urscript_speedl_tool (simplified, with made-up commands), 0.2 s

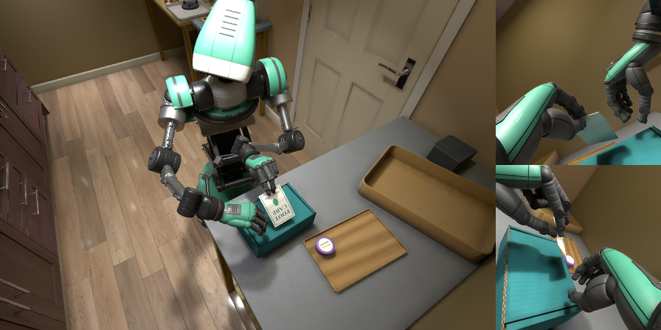R 10 726 387, 39 92 -1, 92 -39 -4, 16, tips 15 31 124, 21 62 125, 4 62 125, -12 63 121, -28 65 109. L 53 680 474, 42 46 -78, -24 89 39, 0, tips 15 -42 124, 23 -52 125, 7 -56 125, -10 -43 56, -22 -42 51. Base. Camera 1693, -2 76 65, 100 2 0

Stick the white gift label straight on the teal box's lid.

right: speedl(in_tool([0.000, 0.000, 0.000, 0.00, 0.00, 0.00]), a=5)
right: rq_move(212)
right: set_thumb([0.000, 0.000, 0.000])
right: set_index([0.000, 0.000, 0.000])
right: set_middle([0.000, 0.000, 0.000])
right: set_ring([0.000, 0.000, 0.000])
right: set_little([0.000, 0.000, 0.000])
left: speedl(in_tool([-0.004, 0.007, 0.006, 0.01, -0.01, -0.10]), a=5)
left: rq_move(255)
left: set_thumb([0.000, 0.000, 0.000])
left: set_index([0.000, 0.000, 0.000])
left: set_middle([0.000, 0.000, 0.000])
left: set_ring([0.000, 0.000, 0.000])
left: set_little([0.000, 0.000, 0.000])
set_base([0.000, 0.000, 0.00])
